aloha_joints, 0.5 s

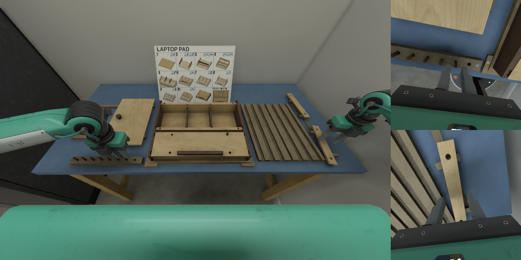R joints 111 91 -116 104 -91 85 25, 448 -583 36, 0 0 -100, -20 -98 0, 46. L joints 83 72 -88 141 -95 89 69, 367 286 51, 0 0 -100, 0 -100 0, 21. Torso joints 589. Base. Head 0 52. Camera 129 -1 508, 62 0 -79, 0 -100 0
[1.452, 1.255, -1.530, 2.458, -1.657, 1.553, 1.202, 0.19, 1.929, 1.589, -2.024, 1.822, -1.597, 1.479, 0.435, 0.42, 0.589, 0.000, 0.000, 0.000, -0.001, 0.901]

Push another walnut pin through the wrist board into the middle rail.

[1.416, 1.253, -1.550, 2.454, -1.704, 1.528, 1.202, 0.19, 1.929, 1.589, -2.024, 1.822, -1.597, 1.479, 0.435, 0.42, 0.589, 0.000, 0.000, 0.000, -0.002, 0.901]
